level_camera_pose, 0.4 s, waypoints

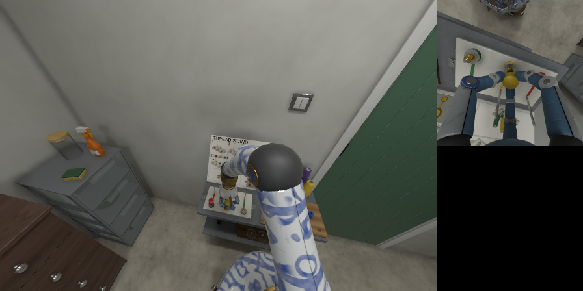R 45 707 384, 0 100 -1, -93 0 38, 22, tips 0 -19 146, 17 10 146, -16 9 145. Base. Camera 785, 0 65 76, 100 0 0
R511677346500600499407500538022t500500500i500500500m500500500 B500500500

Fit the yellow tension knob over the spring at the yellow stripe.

R512678346500600499407500538007t500513494i483489490m517492491
